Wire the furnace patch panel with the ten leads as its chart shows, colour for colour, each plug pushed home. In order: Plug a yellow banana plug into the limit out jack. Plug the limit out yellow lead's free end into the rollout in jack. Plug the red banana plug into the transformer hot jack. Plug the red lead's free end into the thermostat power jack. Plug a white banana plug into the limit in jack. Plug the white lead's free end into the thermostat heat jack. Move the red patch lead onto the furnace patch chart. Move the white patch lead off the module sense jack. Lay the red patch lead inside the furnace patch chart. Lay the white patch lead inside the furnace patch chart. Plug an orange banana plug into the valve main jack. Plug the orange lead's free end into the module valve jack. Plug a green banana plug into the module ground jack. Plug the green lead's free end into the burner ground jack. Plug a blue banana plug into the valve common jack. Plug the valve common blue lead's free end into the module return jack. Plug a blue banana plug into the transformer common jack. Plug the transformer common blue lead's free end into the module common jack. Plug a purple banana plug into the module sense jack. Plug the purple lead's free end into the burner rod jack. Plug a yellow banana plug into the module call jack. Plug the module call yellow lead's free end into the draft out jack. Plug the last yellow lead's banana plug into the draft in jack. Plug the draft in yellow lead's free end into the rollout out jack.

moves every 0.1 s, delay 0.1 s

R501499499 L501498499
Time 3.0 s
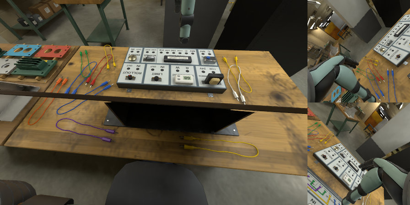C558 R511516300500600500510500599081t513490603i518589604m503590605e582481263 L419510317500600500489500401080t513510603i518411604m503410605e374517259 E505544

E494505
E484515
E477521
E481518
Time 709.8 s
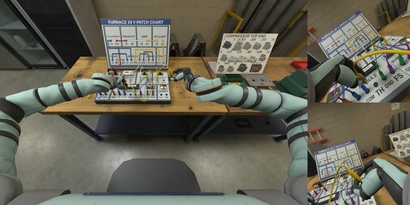C553 R521577347424547545551500586003t515527590i515547592m505537553e611566285 L457614366523596516498517401003t513470604i520455605m504452605e388563290 E500549

R501514498e497519492 L500506498
R500506498 L500502499t499485494
hold
hold
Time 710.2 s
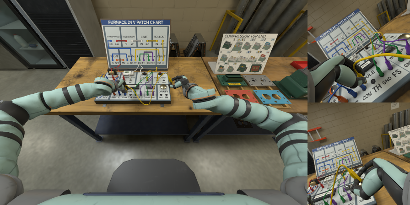C553 R521586347424547545551500586003t515527590i515547592m505537553e610576281 L457618366523596516498517401003t513470604i520455605m504452605e389565290 E500549

hold
hold
hold
hold
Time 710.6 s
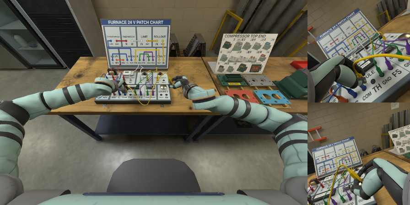C553 R521586347424547545551500586003t515527590i515547592m505537553e610576281 L457618366523596516498517401003t513469604i520455605m504452605e389565290 E500549

hold
L509500502495500499500
L516502505490500497500
L512504505492500498500
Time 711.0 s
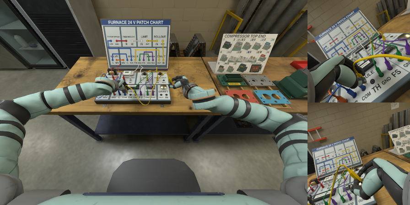C553 R521585347424547545551500586003t515527590i515547592m505537553e611576281 L459619367524596513498514401003t513469604i520455605m504452605e391565292 E500549

L503505504
L499505503
L499504502
L499504501
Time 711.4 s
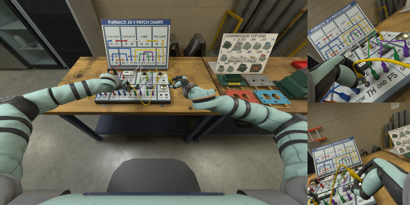C553 R521586347424547545551500586003t515527590i515547592m505537553e610576281 L461622369525597506499506400003t513469604i520455605m504452605e394565294 E500549

L499504500
L500504499
L500504499
L500502499
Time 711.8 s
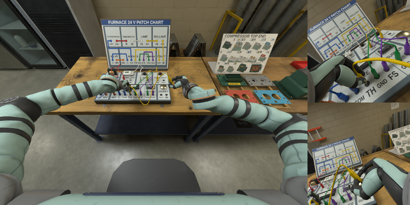C553 R521586347424547545551500586003t515527590i515547592m505537553e610576281 L461624369525597506499507400003t512469604i520455605m504451605e395567295 E500549

L500501498
hold
hold
hold
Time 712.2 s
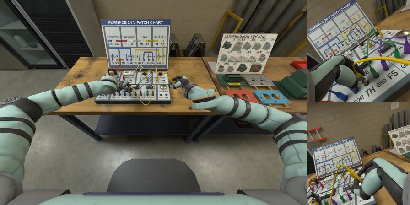C553 R521586347424547545551500586003t515527590i515547592m505537553e610576281 L461625369525597506499507400003t512469604i520456605m504451605e395567295 E500549

hold
L499503499
L499506499
L500508499
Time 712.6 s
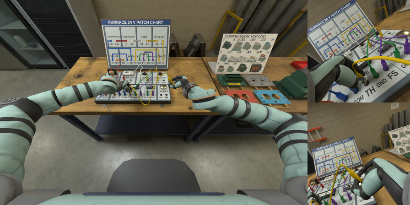C553 R521586347424547545551500586003t515527590i515547592m505537553e610576281 L461625370525597506499507400003t513469604i520456605m504451605e395568295 E500549

L501507499
L500510498
L500511498
L499510498
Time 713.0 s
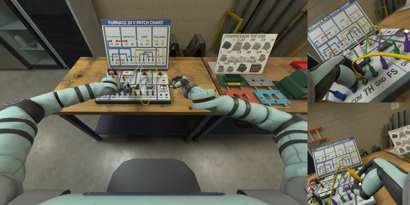C553 R521586347424547545551500586003t515527590i515547592m505537553e610576282 L461627370525596507499507400002t513468604i520456605m504451604e396569295 E500549

L499506499
hold
hold
L499501499t498487496m501511496
L499500499t498491497i499503499m501508497
